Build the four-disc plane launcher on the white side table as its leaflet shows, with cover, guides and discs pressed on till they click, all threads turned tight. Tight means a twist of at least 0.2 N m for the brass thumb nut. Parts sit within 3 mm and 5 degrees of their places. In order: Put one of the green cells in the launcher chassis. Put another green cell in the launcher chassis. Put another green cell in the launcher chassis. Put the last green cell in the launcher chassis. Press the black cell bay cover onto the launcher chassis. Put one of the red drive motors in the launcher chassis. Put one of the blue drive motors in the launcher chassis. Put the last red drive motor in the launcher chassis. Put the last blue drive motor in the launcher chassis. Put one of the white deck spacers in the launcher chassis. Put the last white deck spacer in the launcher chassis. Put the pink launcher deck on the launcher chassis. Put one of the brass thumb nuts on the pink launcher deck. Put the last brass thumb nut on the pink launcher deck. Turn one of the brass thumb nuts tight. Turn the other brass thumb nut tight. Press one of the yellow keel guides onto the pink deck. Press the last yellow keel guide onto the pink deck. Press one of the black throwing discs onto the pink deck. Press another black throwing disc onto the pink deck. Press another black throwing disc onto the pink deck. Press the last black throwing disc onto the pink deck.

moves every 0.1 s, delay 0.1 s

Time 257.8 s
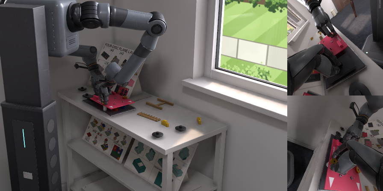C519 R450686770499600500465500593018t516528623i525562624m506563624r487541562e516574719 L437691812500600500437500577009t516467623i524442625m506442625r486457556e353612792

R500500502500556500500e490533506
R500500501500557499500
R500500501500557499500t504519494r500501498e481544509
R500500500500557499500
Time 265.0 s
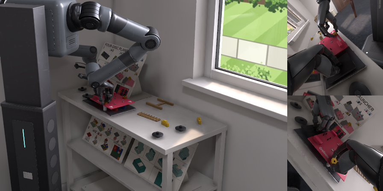C519 R450687770499600499560501580018t515529623i525564624m506563624r487540561e510592722 L437691812500600500437500577009t517467623i524443625m506442625r486457556e354612792

R500500502500546499500t505519495e479534503
R500500501500546499500r500501497
R500500501500538499500t507519494e481526500
R500500500500528500500
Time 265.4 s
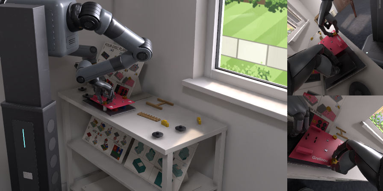C519 R450687770499600500594501535017t513530623i525564624m506564624r487541559e502605723 L437691812500600500437500577009t517467623i524443625m506442625r486457556e354612792

R500500500500515500500t508517495r500501499
hold
hold
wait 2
Rt504509498i500496499m500496499
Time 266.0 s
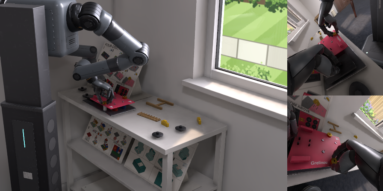C519 R450687770499600500599501511017t513530623i525564624m506564624r487542557e498610723 L437691812500600500437500577009t517467623i524443625m506442625r486457556e354612792

Rt499500500i500499500m500499500
Rt500499500i500501500m500501500
Rt501498500i500502500m500502500
R500500500t501498500i500502500m500502500
Rt501498500i500503500m500503500
Rt502496500i500505500m500504500r500499504
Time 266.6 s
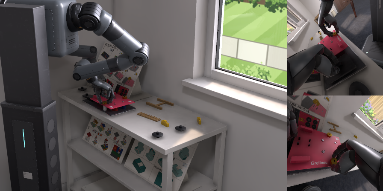C519 R450687770498600500599502510023t513527623i525566625m506566624r487542557e498610722 L437691812500600500437500577009t517467623i524443625m506442625r486457556e354612792

Rt503496500i500503500r500498506
Ri500502500r500498506
Rt502499500r500500506
R500500501500495500500r500500504
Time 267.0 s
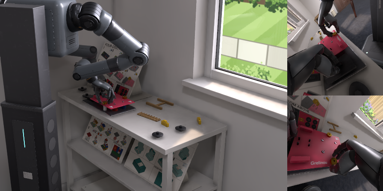C519 R450687770498600500599502510030t515523623i526570625m506570624r487540563e498610722 L437691812500600500437500577009t517467623i524443625m506442625r486457556e354612792

R500500501500484500500r500500503
R500500501500470500500e515480504
R501500501500458500500r500500501
R501500501499456500500e521467501
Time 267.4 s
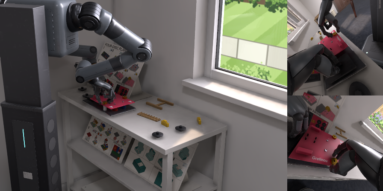C519 R450686770499600500594501533031t516523623i526570625m506570624r487540566e502606723 L437691812500600500437500577009t517467623i524443625m506442625r486457556e354612792

R500501500499463500500
R500501500500477501500t501504500i500495500m500495500
R500501500500490501500
Rm500495500
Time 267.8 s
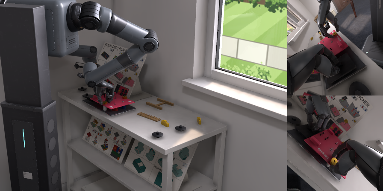C519 R450687770500600499565501576029t516524623i526569625m506569625r487540567e508595723 L437691812500600500437500577009t517467623i524443625m506442625r486457556e354612792

Rt500503500i500495500m500495500
R500500501500500500500t500503500i500495500m500495500
Rt500498500i500495500m500500499
Rt500506499i500497499m500497498
R501501500t502519495i499492497m500491496r500500497
Rt503531488i499486494m500485493
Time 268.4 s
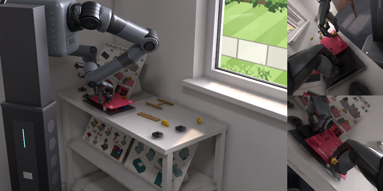C519 R450687770500600499563501577020t517527623i525563625m506564624r487540567e509594723 L437691812500600500437500577009t517467623i524443625m506442625r486457556e354612792

Rt502524491i499488495m500488495r500500497
R500500500500504500500t502523492r500500497
R500500499500511500500t502525490i499487495m500487494r500500497
R500500499500516500500t502524491i499488496m500487495r500500497e493511503
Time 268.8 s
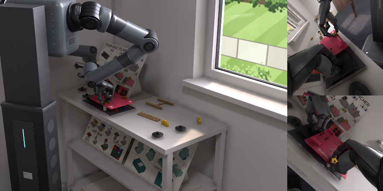C519 R450687770499600500567501575017t517530623i525563624m506564624r487540562e508595722 L437691812500600500437500577009t517467623i524443625m506442625r486457556e354612792

R500500499500518500500t503525490i499487495m500486494r500500497
R500500499500518500500t505528489i499486495m500484493
R500500499500518500500t506529488i499485495m500482492r500501497
R500500499499518500500t508529488
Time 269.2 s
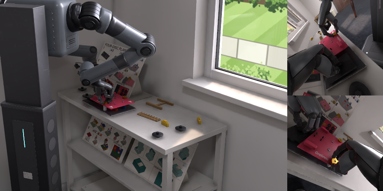C519 R450687770499600500581501558016t514530622i525562624m506565624r487540559e505600723 L437691812500600499437500577009t517467623i524442625m506442625r486457556e354612792

R500500498499518500500e491512502
R500500498500519500500i499487495r500501499
R500500498500519500500
R500500498499519500500 L499504500
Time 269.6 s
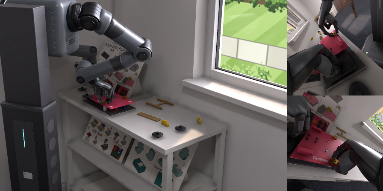C519 R450687770499600500594501535016t513530622i525561624m506565625r487541557e502605723 L437691812500600499437500577009t517467623i524442625m506442625r486457556e353612792

R500500498499518500500t510529488r500501499
R499500497499515500500e493508500
Rt512529488
hold
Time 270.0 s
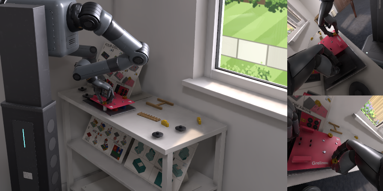C519 R450687771499600500599501511016t512531622i525561624m506565625r486543556e498610723 L437691812500600500437500577009t517467623i524443625m506442625r486457556e353612792

hold
Rt505516495i499493497m500490496
Rt498500500i500499500m500499500
Rt498499500i500501500m500501500
Rt499498500i500501500m500501500
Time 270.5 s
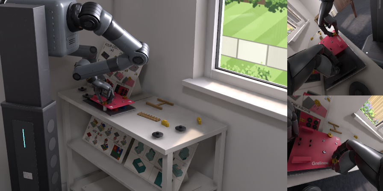C519 R450687770499600500599501511017t513530622i525562624m506566625r486543556e498610723 L437691812500600500437500577009t517467623i524443625m506442625r486457556e353612792

Rt500498500i500502500m500501500
Rt500498500i500502500m500502500
R500501498t502495500i501506500m500505499r500499504
R499501499t503495501i501506500m500504500r500497506 L499504501
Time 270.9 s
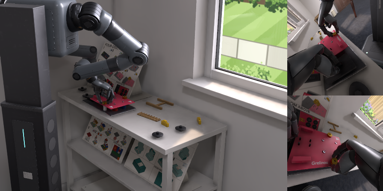C519 R450687770499600500599501510022t512528623i525565624m506568625r486543556e498610723 L437691812500600500437500577009t517467623i524443625m506442625r486457556e353612792

Rt503496501i500505500m500501500r500498508
R500500501t503498501i500502500m500499500r500499506
R501500501500494500500r500500504
R502499501500484500500i500499500r500500503
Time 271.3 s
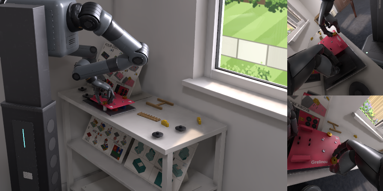C519 R449687770499600499600502510032t515523624i526572625m506571625r487540564e498610723 L437691812500600500437500577009t517467623i524443625m506442625r486457556e354612792

R502499501500471500500
R501499502500458500500e522469502 Lt501482494
R500500501500455500500
R501501500500463501500
